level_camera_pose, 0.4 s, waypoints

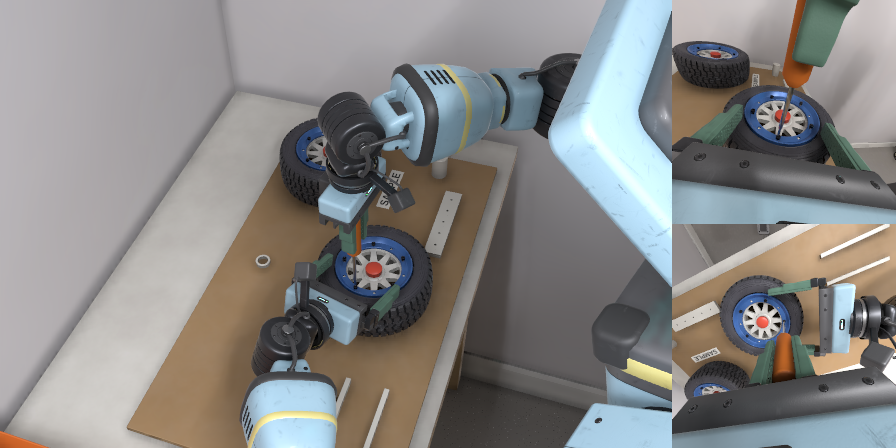R -8 885 784, 0 100 0, -48 0 -88, 22. L -3 980 786, 52 27 81, 84 0 -54, 110. Base. Camera 1078, -3 74 68, 100 4 0
R498721446500600500452500412022 L499745447552527581584500446110 B500500500

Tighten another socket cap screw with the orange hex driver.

R498721446499600500543500410013 L499746447552528581584499446110
